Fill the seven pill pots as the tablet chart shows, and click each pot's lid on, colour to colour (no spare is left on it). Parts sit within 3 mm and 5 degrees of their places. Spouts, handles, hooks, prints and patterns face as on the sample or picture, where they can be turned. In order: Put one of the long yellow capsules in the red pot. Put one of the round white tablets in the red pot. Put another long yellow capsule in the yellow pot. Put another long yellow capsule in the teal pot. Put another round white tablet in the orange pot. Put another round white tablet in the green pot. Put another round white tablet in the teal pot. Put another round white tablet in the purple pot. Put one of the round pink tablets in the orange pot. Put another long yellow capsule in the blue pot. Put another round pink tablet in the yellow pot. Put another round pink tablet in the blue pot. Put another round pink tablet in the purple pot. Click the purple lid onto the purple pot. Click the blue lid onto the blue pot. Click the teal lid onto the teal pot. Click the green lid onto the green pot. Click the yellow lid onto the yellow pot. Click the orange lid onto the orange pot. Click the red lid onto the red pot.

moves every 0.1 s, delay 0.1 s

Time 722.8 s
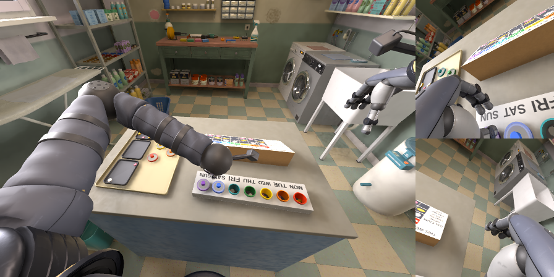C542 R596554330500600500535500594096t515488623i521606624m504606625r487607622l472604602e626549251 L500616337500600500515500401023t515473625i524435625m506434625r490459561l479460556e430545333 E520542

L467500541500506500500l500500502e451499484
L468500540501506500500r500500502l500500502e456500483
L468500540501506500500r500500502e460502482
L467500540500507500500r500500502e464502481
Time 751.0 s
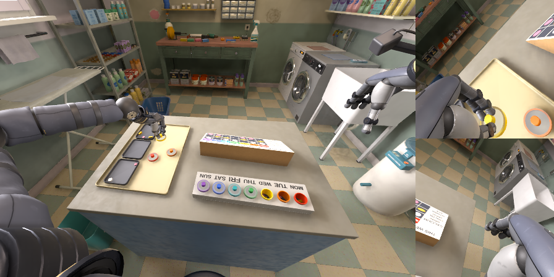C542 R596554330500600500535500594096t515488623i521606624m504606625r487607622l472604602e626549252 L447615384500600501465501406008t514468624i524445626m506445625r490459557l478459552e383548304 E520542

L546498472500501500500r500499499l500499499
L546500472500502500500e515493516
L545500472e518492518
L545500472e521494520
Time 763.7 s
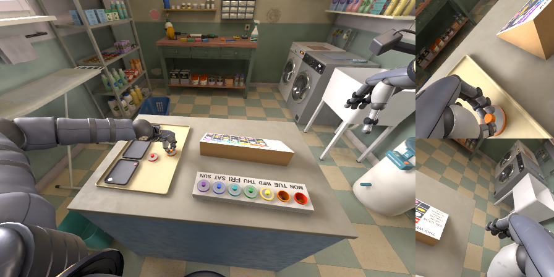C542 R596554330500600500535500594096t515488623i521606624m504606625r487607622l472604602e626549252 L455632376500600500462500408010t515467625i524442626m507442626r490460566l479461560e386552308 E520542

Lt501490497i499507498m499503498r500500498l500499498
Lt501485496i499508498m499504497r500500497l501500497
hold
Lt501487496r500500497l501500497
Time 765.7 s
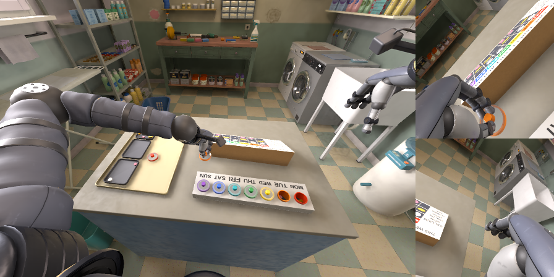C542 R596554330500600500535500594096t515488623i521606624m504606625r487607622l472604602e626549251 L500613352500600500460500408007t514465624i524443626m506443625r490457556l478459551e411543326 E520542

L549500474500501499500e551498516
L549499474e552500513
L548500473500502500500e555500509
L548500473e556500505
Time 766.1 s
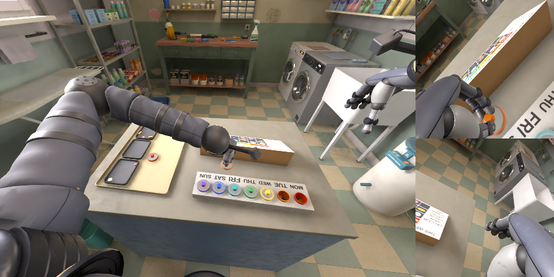C542 R596554330500600500535500594096t515488623i521606624m504606625r487607622l472604602e626549251 L521613340500600500459500409007t514465624i524443626m506443625r490457556l478459551e434543333 E520542

L548499474e556503501
L548500474e556504497
L549500474500501499500m500504499e555504493
L548500474e551503490
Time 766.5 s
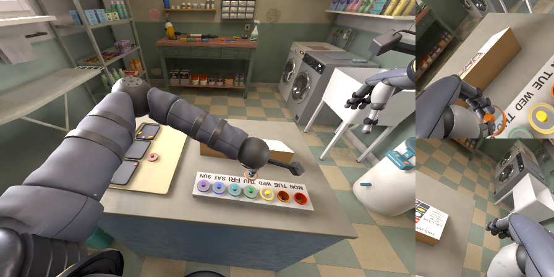C542 R596554330500600500535500594096t515488623i521606624m504606625r487607622l472604602e626549251 L542613328500600500458500409007t514465624i524443626m506443625r490457556l478459551e458544334 E520542

L546501475e549505487
L542503477500501500500e545506485
L530508484e532508488
L517512491e517516494
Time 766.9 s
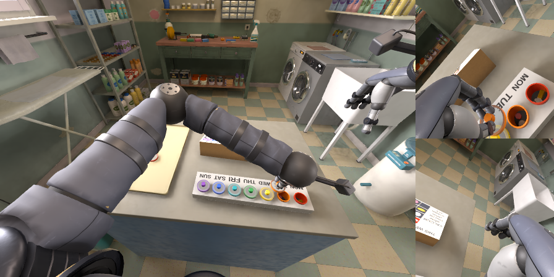C542 R596554330500600500535500594096t515488623i521606624m504606625r487607622l472604602e626549251 L562614318500600500457500410008t514465624i524443626m506442625r490457556l478459551e479545328 E520542

L507509496e507514498
Le501506500
hold
hold
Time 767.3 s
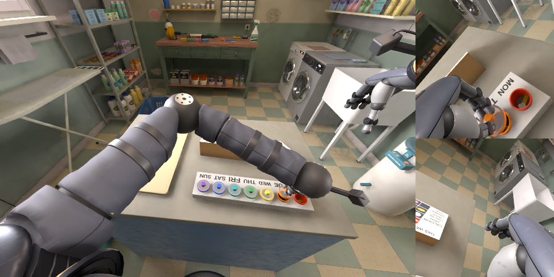C542 R596554330500600500535500594096t515488623i521606624m504606625r487607622l472604602e626549251 L567617315500600500457500410008t514465624i524443626m506442625r490457556l478459551e485550326 E520542

L500507500e499512501
Re500500500 L501513500e499522501
L501513501e500521500
L500509501t503489497i498509497e499516500
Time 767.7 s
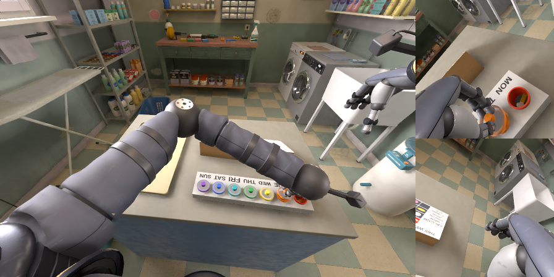C542 R596554330500600500535500594096t515488623i521606624m504606625r487607622l472604602e626549251 L567620315500600500456500410008t514465624i524443626m506442625r490457556l478459551e484555327 E520542

L500507500e498515500
L500506499e498513500
L499505500t502490497i499507497m500502499e498511500
L500504500t502492498i499506498m500501500e498510500
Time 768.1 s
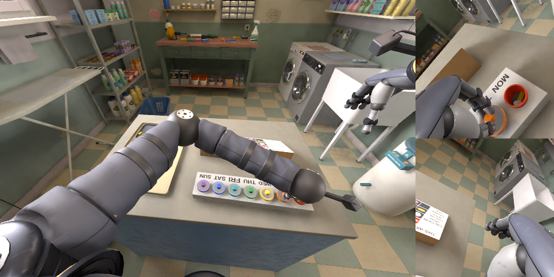C542 R596554330500600500535500594096t515488623i521606624m504606625r487607622l472604602e626549251 L567624315500600500456500410008t515466624i524443626m506443625r490457556l478459551e484561327 E520542

Le500508499
Lt502491498
Lt502490497i498507497m500503499
Lt502488496
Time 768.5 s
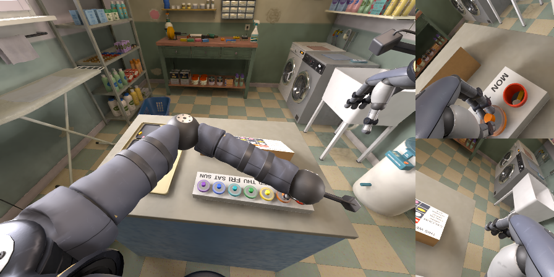C542 R596554330500600500535500594096t515488623i521606624m504606625r487607622l472604602e626549251 L567624315500600500457500410008t514466625i524443626m506442626r490457556l478459551e483564327 E520542

L500502500i498508497
L500507500
L500512500e500513498
L499515500t503488497e498518498
L500519500t502487496i499506498m500505497e499519497
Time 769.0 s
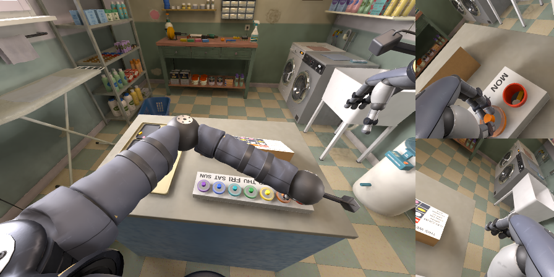C542 R596554331500600500535500594096t515488623i521606624m504606625r487607622l472604602e627549252 L568625315501600500457501410008t514466624i523444625m506443625r490457556l478459551e483566327 E520542

L500520500
L500518500
L500512500
L500505500
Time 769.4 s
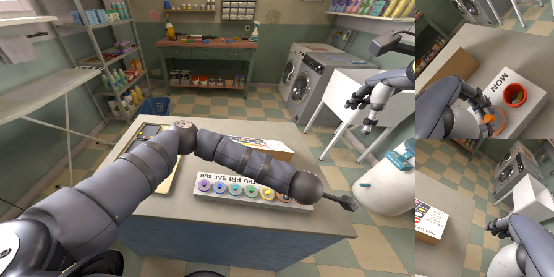C542 R596554331500600500535500594096t515488623i521606624m504606625r487607622l472604602e627549252 L568625316502600500457501410008t514466624i524444625m506443625r490457556l478459551e483569327 E520542

L500501500
L500497500
L500496499
hold
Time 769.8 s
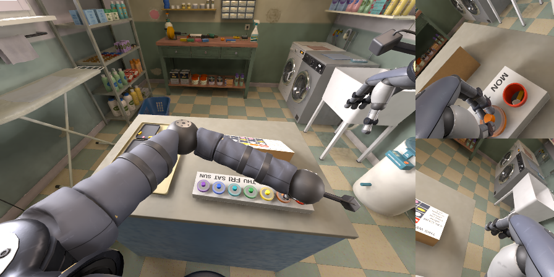C542 R596554330500600500535500594096t515488623i521606624m504606625r487607622l472604602e626549251 L567624315500600500457500410008t514466624i524444625m506443625r490457556l478459551e482568326 E520542

L500498499
hold
hold
L500498500t501491498i499504499m500503499
L500497500t500497500i500501500m500501500
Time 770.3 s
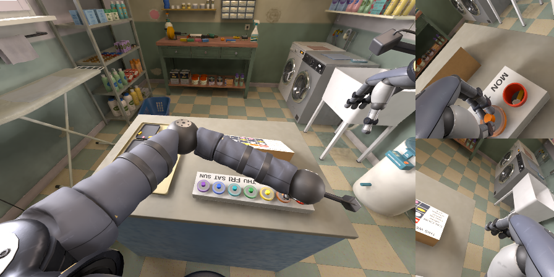C542 R596554330500600500535500594096t515488623i521606624m504606625r487607622l472604602e626549251 L567624315500600500457500410008t514466624i524444625m506443625r490457556l478459551e482568326 E520542

L500497500t500501500i500499500m500499500
L500496500t500502500i500498500m500498500
L496487501t500503499i500497499m500497499
L489480503t500507500i500491500m500493500r500501502l500501501
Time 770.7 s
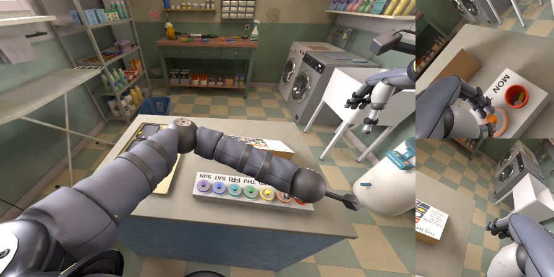C542 R596554330500600500535500594096t515488623i521606624m504606625r487607622l472604602e626549251 L567622315500600500456500410011t514468624i524442626m506441625r490457556l478459551e482568326 E520542

L474482510t501505500m500493500r500504503l501503503e475487512
L460489516500501500500r500501505l501502505
L451496519500502500500r500501504l500501503
L448499520500503500500r500499505l500500502
